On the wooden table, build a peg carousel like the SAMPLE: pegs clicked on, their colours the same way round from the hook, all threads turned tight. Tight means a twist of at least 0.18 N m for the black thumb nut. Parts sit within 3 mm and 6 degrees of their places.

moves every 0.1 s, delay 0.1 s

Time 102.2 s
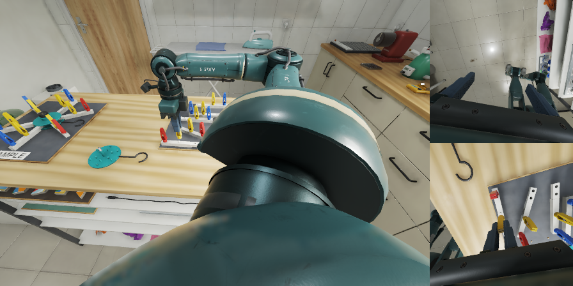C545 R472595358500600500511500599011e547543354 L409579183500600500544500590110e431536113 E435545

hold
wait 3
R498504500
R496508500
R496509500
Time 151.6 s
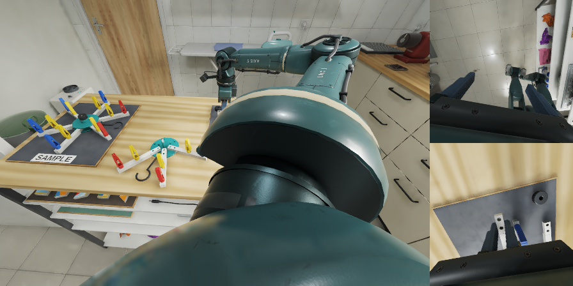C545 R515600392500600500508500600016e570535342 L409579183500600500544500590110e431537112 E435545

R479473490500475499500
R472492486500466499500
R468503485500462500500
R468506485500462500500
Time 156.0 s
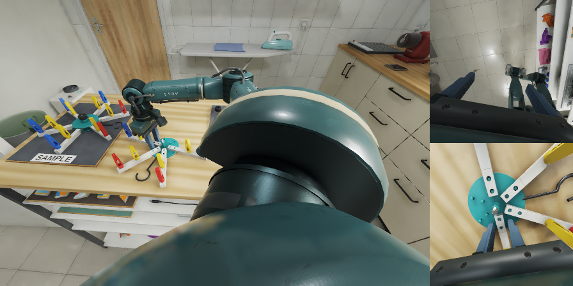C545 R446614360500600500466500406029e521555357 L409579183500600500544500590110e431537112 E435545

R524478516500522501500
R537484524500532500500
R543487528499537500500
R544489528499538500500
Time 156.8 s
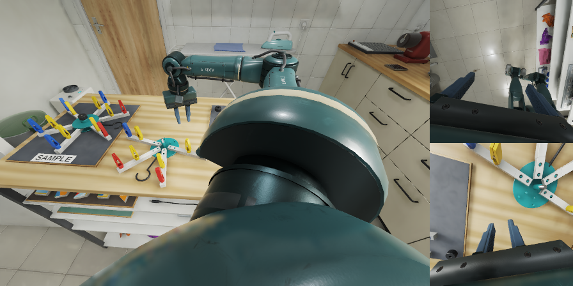C545 R477602379499600500405500469029e546545355 L409579183500600500544500590110e431537112 E435545

R544489529500539500500
R544489529500538499500
R544490529500538499500
R544490529500538500500
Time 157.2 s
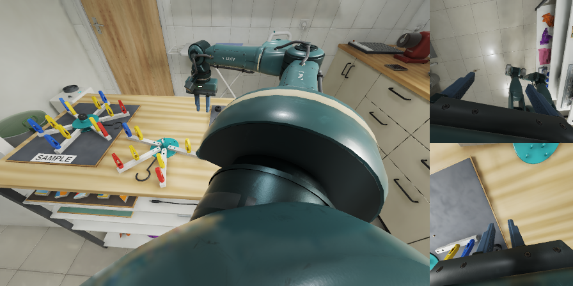C545 R495597392500600500403500525029e557540351 L409579183500600500544500590110e431537113 E435545

R545489529500538500500e515494492
R545489529500538500500e512498493
R544489528500538500500
R544489528500538500500
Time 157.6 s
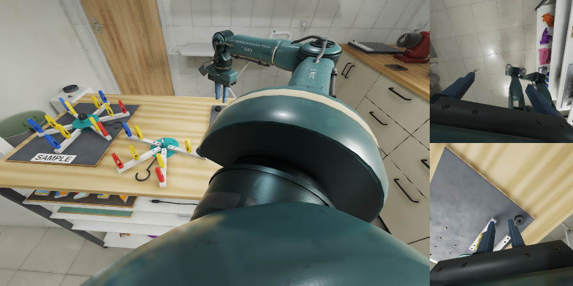C545 R515592404500600500433500574029e563537347 L409579183500600500544500590110e431537113 E435545

R544489529500537500500
R543493528500536500500
R540498526500535500500
R532505520500528499500
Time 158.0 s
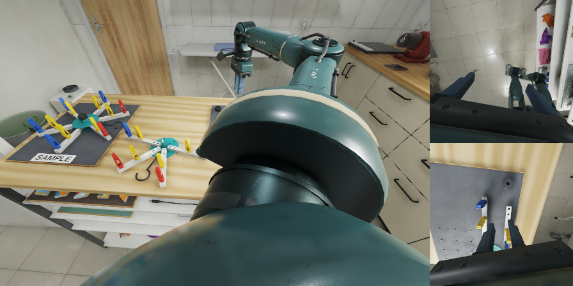C545 R534588416499600500482500598029e564536347 L409579183500600500544500590110e431537113 E435545

R517514511500514499500
R505516504501505499500
R500509501501501500500
R500503500
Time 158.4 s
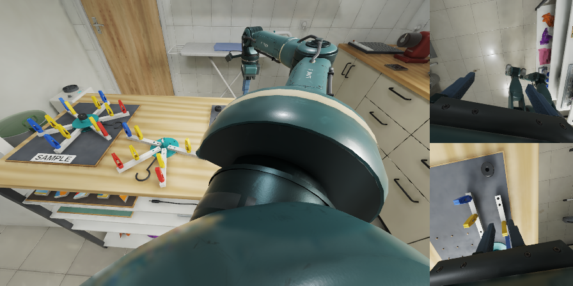C545 R540593420500600500503500600029e562537348 L409579183500600500544500590110e431537112 E435545

hold
R500500500
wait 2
R500510500
R500520501
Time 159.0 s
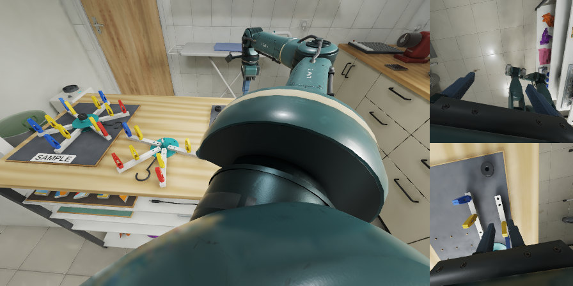C545 R540593420500600500502500600029e562537348 L409579183500600500544500590110e431537113 E435545

R500528501
R500530500
R500528500
R500524500
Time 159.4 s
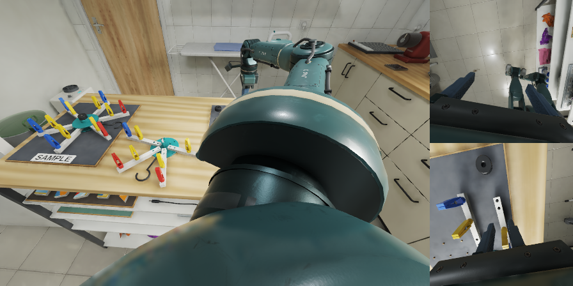C545 R540604420500600500502500600029e561538348 L409579183500600500544500590110e431537113 E435545

R499520500
R500515500
R500509500
hold
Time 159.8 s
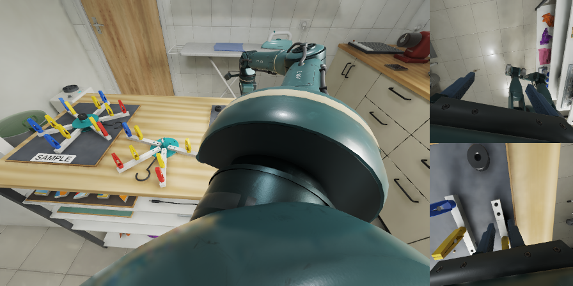C545 R540613420500600500502500600029e559539350 L409579183500600500544500590110e431537112 E435545

hold
R500499500500500500472
hold
R500500500
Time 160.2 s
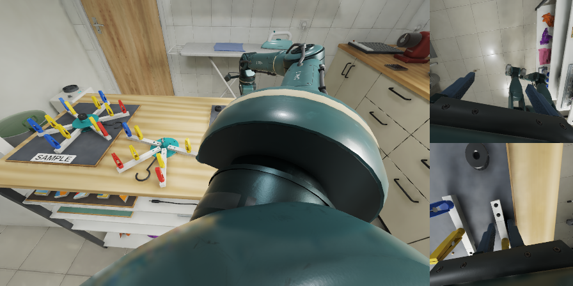C545 R540613420500600500502500600023e559540350 L409579183500600500544500590110e431537113 E435545

hold
hold
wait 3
R500489500
R499477499
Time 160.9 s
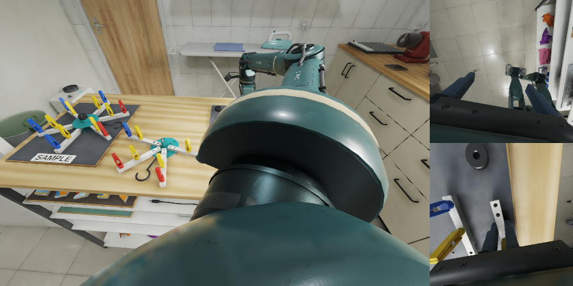C545 R540613420500600500502500600015e559539349 L409579183500600500544500590110e431537113 E435545

R494466496500496500500
R485464492500491500500
R470476484500483500500
R458492477500476500500e504501499
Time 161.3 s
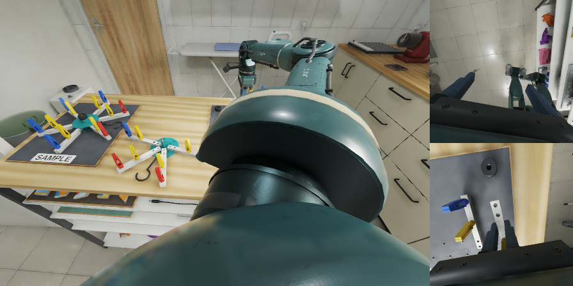C545 R537601418500600500496500600015e562537348 L409579183500600500544500590110e431537113 E435545

R452501474500472500500
R451502474500471500500
R451503473499471500500
R450503473499471500500
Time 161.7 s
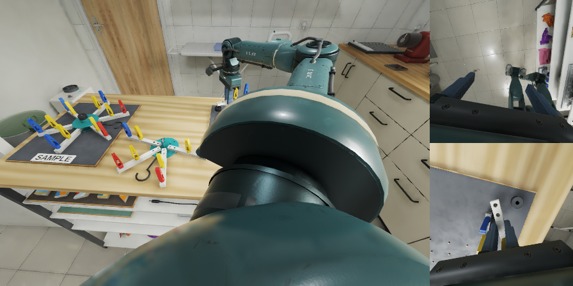C545 R518599408500600501458499591015e562537348 L409579183500600500544500590110e431537113 E435545

R451502474500471500500
R451502473500471500500
R450502473500472500500
R450502474500472500500
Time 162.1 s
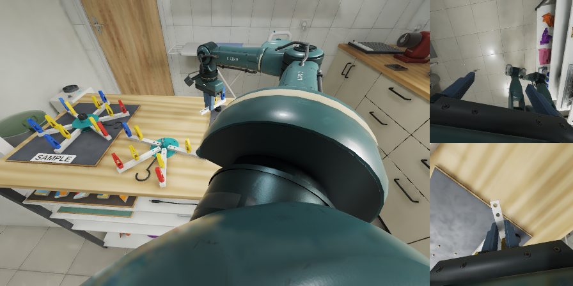C545 R494601396500600500420500560015e553542352 L409579183500600500544500590110e431537113 E435545

R452502474500472500500
R451502473500471500500
R451502473500471500500e467510508
R452503474500472500500
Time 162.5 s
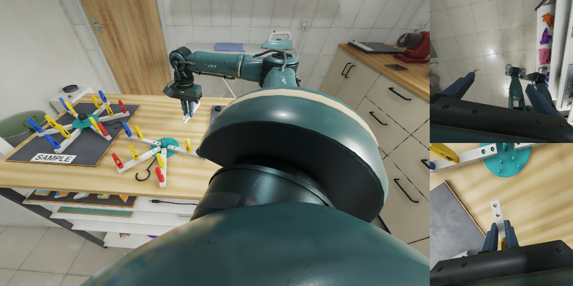C545 R473602385500600500402500522015e540547356 L409579183500600500544500590110e431537113 E435545

R454506476500473501500
R459511478500476501500
R474517486501485500500
R489519494501494500500
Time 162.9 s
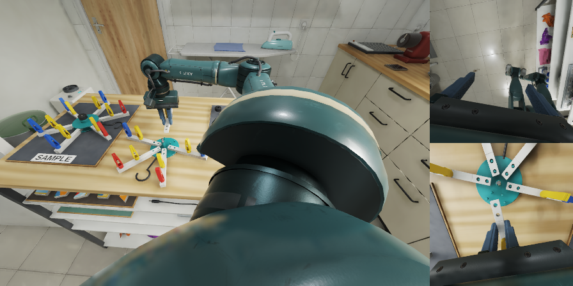C545 R456604376500600500401500488015e529550357 L409579183500600500544500590110e431537113 E435545

R498513499
R500506500
hold
hold
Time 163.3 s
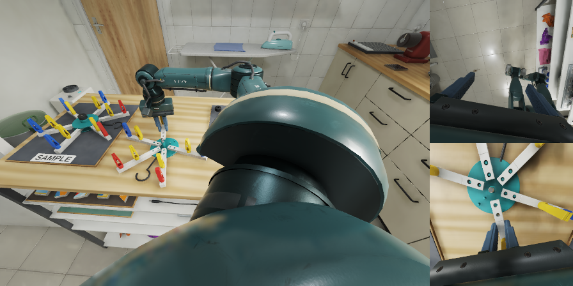C545 R453610374500600500402500482015e526552357 L409579183500600500544500590110e431537112 E435545

hold
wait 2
R500506500500499500500
R500512500
R500515500
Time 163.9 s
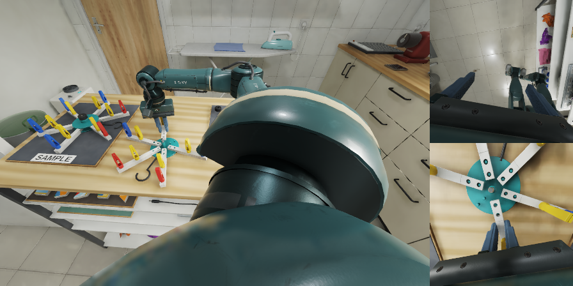C545 R453612374500600500402500482015e526553357 L409579183500600500544500590110e431537113 E435545

R500513500
R500508500
hold
hold
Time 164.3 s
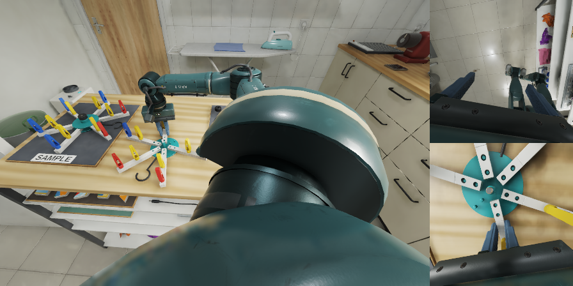C545 R453616374500600500402500481015e526554357 L409579183500600500544500590110e431537113 E435545

R500502500500500500513
hold
hold
hold
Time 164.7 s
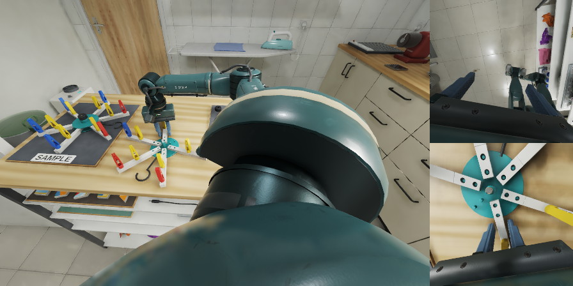C545 R453616374500600500402500481028e526554357 L409579183500600500544500590110e431537112 E435545

R500494500
R500483500
R500470500500501500500
R501458500
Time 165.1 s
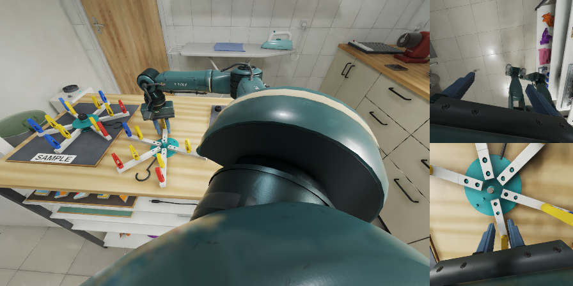C545 R453610374500600500402500482028e526552357 L409579183500600500544500590110e431537112 E435545

R506456501500508500503
R514463504500521500500
R521475506500532500500
R524489507499537500500
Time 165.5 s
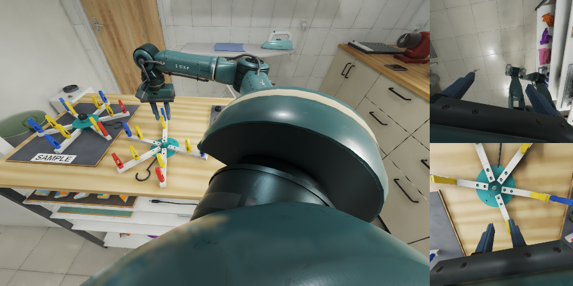C545 R457595375500600500400500502031e529549358 L409579183500600500544500590110e431537113 E435545

R525497507499539500500
R525500507499539500500
R525499507500540500500
R525499507500540500500
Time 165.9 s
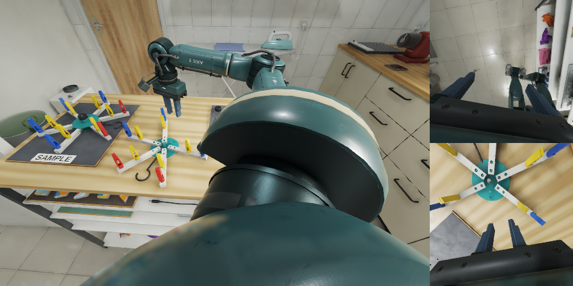C545 R468593378500600500417500556031e538546357 L409579183500600500544500590110e431537112 E435545

R525499508499539500500
R525499508499539500500
R525499507500539500500
R525499507500539500500
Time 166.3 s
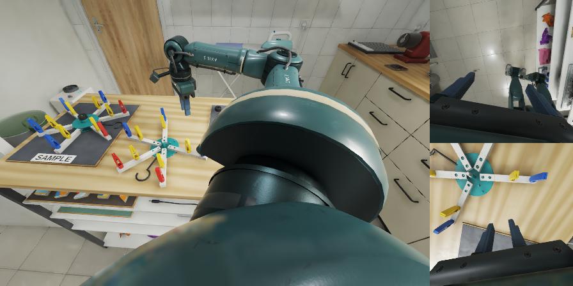C545 R478593381500600500462500592031e547544354 L409579183500600500544500590110e431537112 E435545

R526499507500540500500
R525500507499539500500
R525499507499539500500
R525499507500539500500
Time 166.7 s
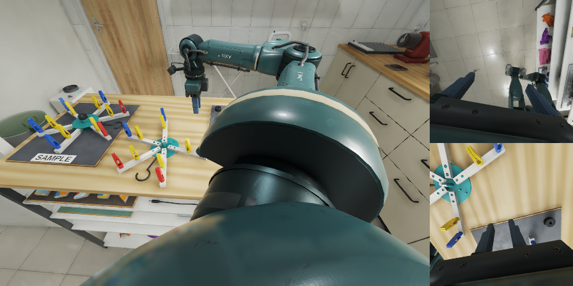C545 R489592384500600500519500598031e555540351 L409579183500600500544500590110e431537113 E435545

R525499507500539500500e517494492
R525499507500539500500e516496491
R525499508500540500500e517496490
R525499507499539500500
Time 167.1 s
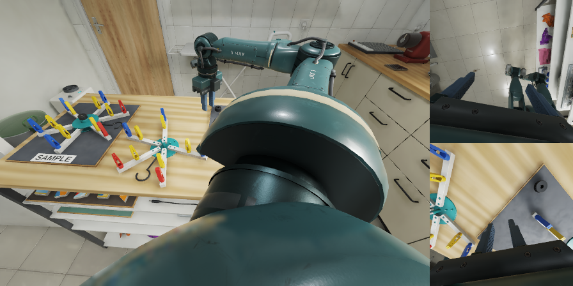C545 R502592387500600500575500566031e564537346 L409579183500600500544500590110e431537113 E435545

R525499507499539500500
R525499507500539500500
R525499508500539500500
R526499507500539500500
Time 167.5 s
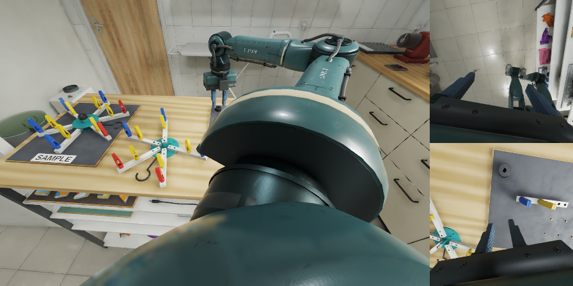C545 R512591390500600500599500514031e570534342 L409579183500600500544500590110e431537113 E435545

R525499507500539500500
R525499507500539500500e511499491
R525499507499539500500e510498491
R525499508499539500500e508495492
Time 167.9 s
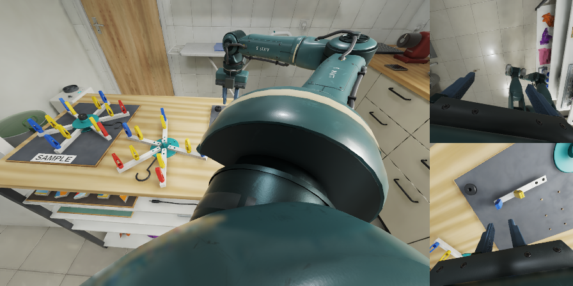C545 R523591393500600500590500457031e574532338 L409579183500600500544500590110e431537112 E435545

R526499508500539500500e508495492
R525499507500539500500e508496492
R525498507500539500500e507497493
R525499507500539500500
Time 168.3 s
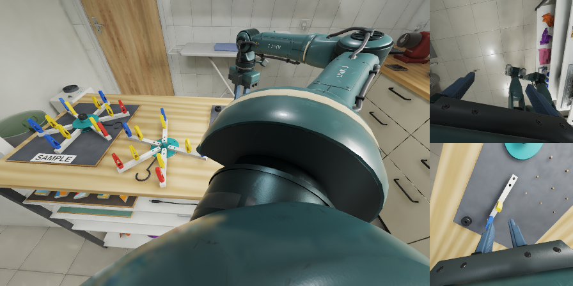C545 R533590396500600500558500418031e577531336 L409579183500600500544500590110e431537113 E435545

R524499507500538500500
R524499507500538500500
R519503505500530500500
R513509503500519500500
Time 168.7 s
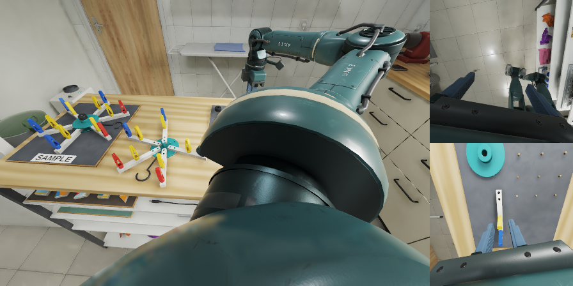C545 R544590399500600500502500400031e579528333 L409579183500600500544500590110e431537113 E435545

R506511502500509500500
R502507501500504500500
hold
hold
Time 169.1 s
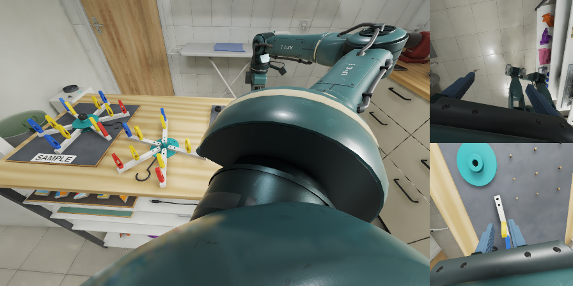C545 R545593399500600500493500400031e579528333 L409579183500600500544500590110e431537112 E435545

R500500500
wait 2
R500510500500499500500
R500520501e498507504
R499527501500499500500
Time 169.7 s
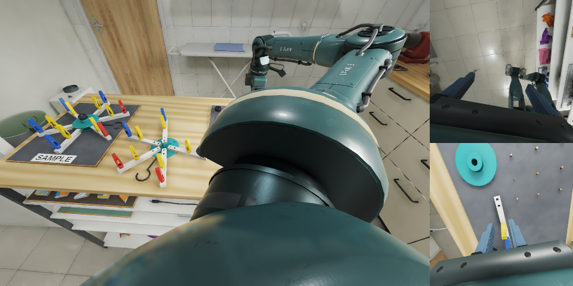C545 R546596399500600500494500400031e579528333 L409579183500600500544500590110e431537113 E435545

R499530500
R500529499
R500525500
R500520500
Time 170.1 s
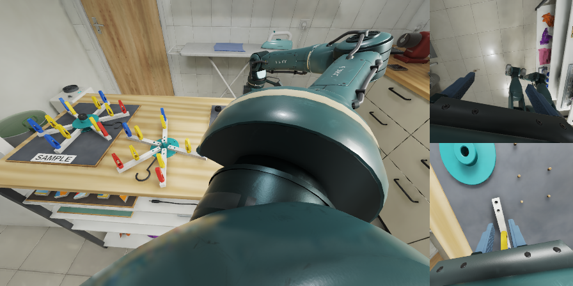C545 R545608399500600500494500400031e578531335 L409579183500600500544500590110e431537113 E435545

R500516500
R500509500
hold
hold
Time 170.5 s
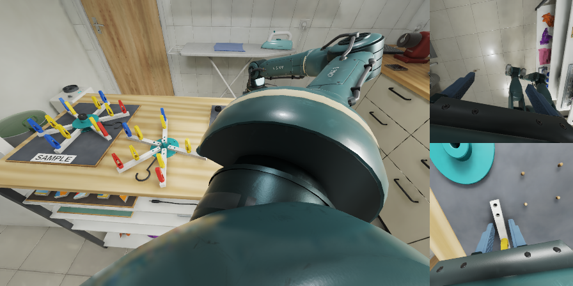C545 R545614399500600500494500400031e576532337 L409579183500600500544500590110e431537112 E435545

R501500500500500500469
hold
hold
hold
